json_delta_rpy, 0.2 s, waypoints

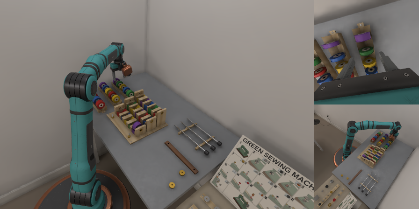R 333 679 104, 0 0 -100, 92 39 0, 72. Camera 246 -585 811, 24 76 -61, 96 -26 6

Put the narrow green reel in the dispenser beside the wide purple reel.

{"arm": {"position": {"x": -0.9, "y": 1.7, "z": -9.4}, "rotation": {"roll": 0.2, "pitch": 0.0, "yaw": 0.0}}}
